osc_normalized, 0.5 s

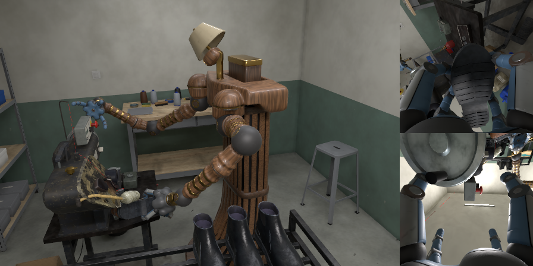R 763 -256 1290, 18 98 -1, -70 13 70, 195, tips 0 -110 179, 110 0 179, 0 110 179, -110 0 179. L 506 260 947, 41 -77 -50, -55 23 -80, 97, tips 0 75 178, 38 -10 178, -1 -41 179, -76 10 179. Base. Camera 635 1615 1823, -26 -90 -36, -96 29 -4

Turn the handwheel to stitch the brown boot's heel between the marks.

[-0.259, 0.025, -0.024, 0.000, 0.000, 0.000, -1.00, 0.000, 0.000, 0.000, 0.000, 0.000, 0.000, 0.000, 0.000, 0.000, 0.000, 0.000, 0.000, 0.010, 0.006, -0.001, 0.000, 0.000, 0.000, 0.16, 0.000, 0.000, 0.000, 0.000, 0.000, 0.000, 0.017, -0.005, 0.005, 0.000, 0.000, 0.000, 0.000, 0.000, 0.000]
